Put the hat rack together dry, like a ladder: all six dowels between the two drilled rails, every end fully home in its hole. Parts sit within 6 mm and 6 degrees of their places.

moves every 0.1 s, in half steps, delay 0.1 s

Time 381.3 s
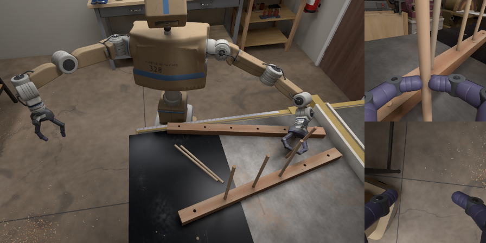C549 R345710414514596474403509478066t500459646i500541647e358653480 L621723397453517413412489546004t500511629i500490630e612688496

L534474452531460492500
L530474447530460483500
L527476449529462479500
L523478454525466479500
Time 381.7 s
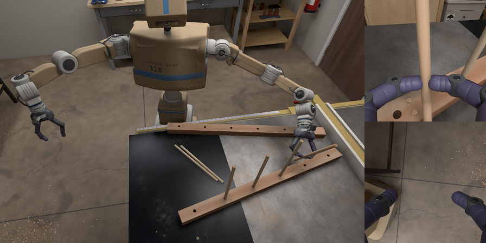C549 R345710414514596474403509478066t500459646i500541647e358653480 L629720386480538410402486516004t500511629i500490630e612688496

L518480462520474483500
L512484474515482486500
L506488487508488490500
hold
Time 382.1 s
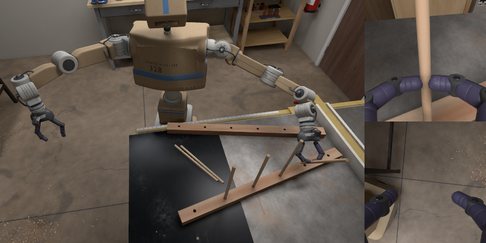C549 R345711413514596475403509478066t500459646i500541647e358653480 L634717377503554416400498495004t500511629i500490630e610684488

L499496503501498497500
hold
hold
L505500504
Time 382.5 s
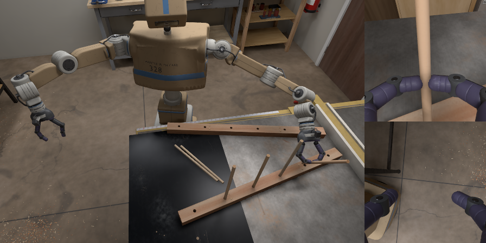C549 R345710414514596474403509478066t500459646i500541647e358653480 L634717377506554416400500493004t500511629i500490630e610684487

L512504504503500501500
L519508504
L521510503504500500500
L515512505
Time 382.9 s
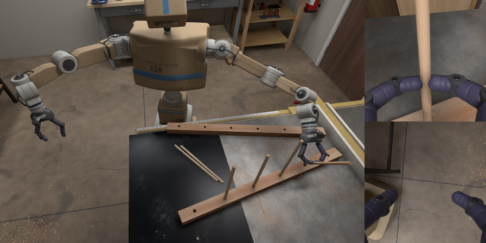C549 R345711414514596474403509478066t500459646i500541647e358653480 L638719377505556417400500493004t500511629i500490630e609683485

L506510506
L502510506
L499510503
L499510498t500484490i500527477
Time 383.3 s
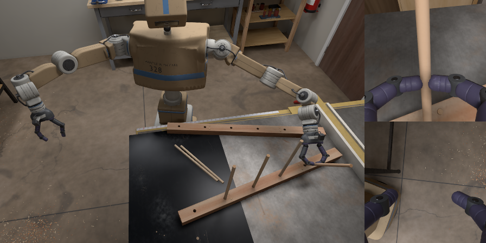C549 R345711414514596474403509478066t500459646i500541647e358653480 L639722377505557418400500493004t500511629i500490630e609683483

L498506497500500500500
L497504499
L498502504
L499502506
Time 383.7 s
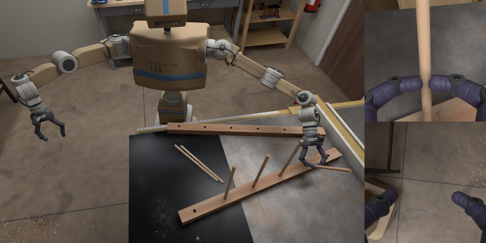C549 R345711414514596474403509478066t500459646i500541647e358653480 L639724377505557418400500494004t500511629i500490630e607683482

hold
hold
L498498504496500500500
L499494506490500499500
L498490508482500497500
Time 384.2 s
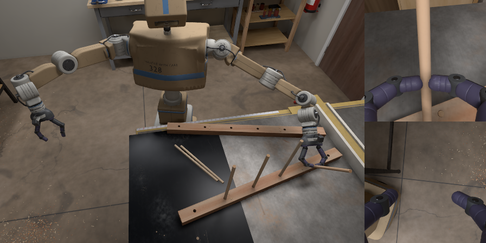C549 R344711414514596474403509478066t500459646i500541647e358653480 L639724377505556417400500494004t500511629i500490630e608684482

L498488511475500497500
L497488518466500498500e513538558
L495488522461500499500e506544561
L495490525461502499500
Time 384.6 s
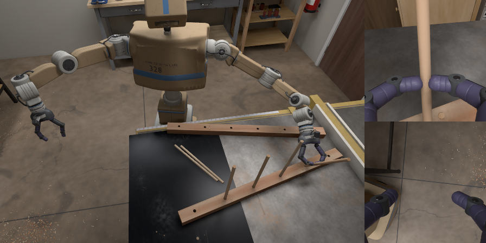C549 R345711414514596474403509478066t500459646i500541647e358653480 L639722379506538408400500493004t500511629i500490630e610690492

L497494525463500498500
L498496523467500497500
L499498520470500498500
L498500515477500498500
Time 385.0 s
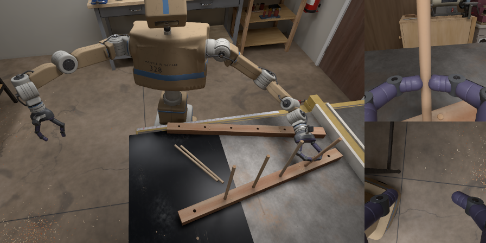C549 R345711414514596474403509478066t500459646i500541647e358653480 L639720383506514401400500494004t500511629i500490630e608700502

L497500514483500499500
L499502510488500500500
L500504507493500500500
hold
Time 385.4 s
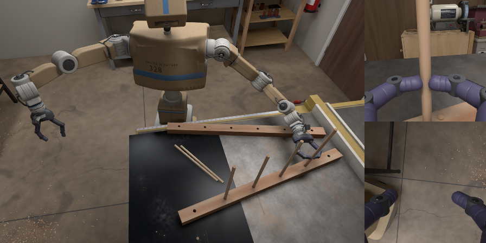C549 R344711414514596474403509478066t500459646i500541647e358653480 L639720385506502400400500494004t500511629i500490630e605705503

hold
hold
L499504503506500501500
L498506504510500501500
L498510504
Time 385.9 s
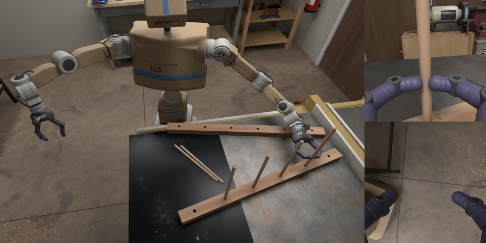C549 R344711414514596474403509478066t500459646i500541647e358653480 L639720386506502400400500494004t500511629i500490630e605705504

L499516503506500501500
L499520503
L499526503
L498530504
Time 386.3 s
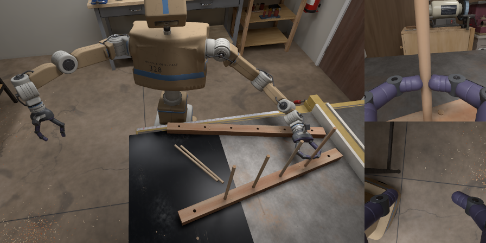C549 R344711414514596474403509478066t500459646i500541647e358653480 L639721386506505400400500494004t500511629i500490630e606704504

L498534504
L499534503
L499534503
L498532504503500501500
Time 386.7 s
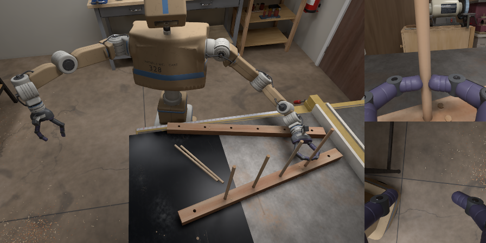C549 R344711414514596474403509478066t500459646i500541647e358653480 L639724386506505400400500494004t500511629i500490630e605705503

L498532504
Lt500483488i500527479
hold
L499530503
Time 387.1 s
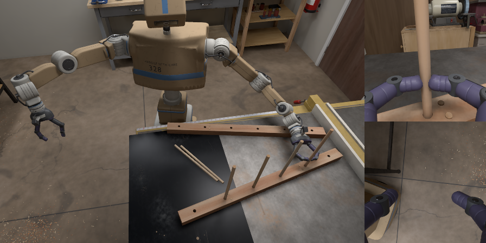C549 R344711414514596474403509478066t500459646i500541647e358653480 L639725386506504400400501494004t500511629i500490630e604706502

hold
L499528503
L499520503507500503500
L499510503
L498500501507500503500
L498492501507500503500
